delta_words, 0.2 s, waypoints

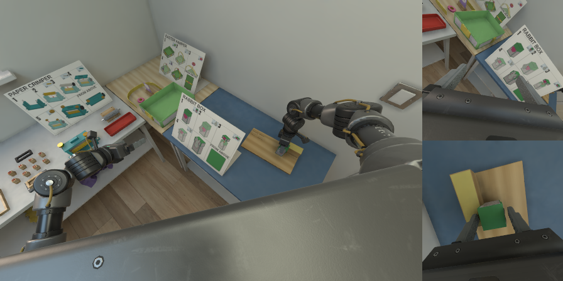R 415 792 440, 15 98 -11, -58 0 -81, 64. L -348 601 356, 31 56 77, 93 -35 -12, 110. Camera 1625, 0 85 52, 100 0 0

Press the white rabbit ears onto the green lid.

R right 0 L right 0
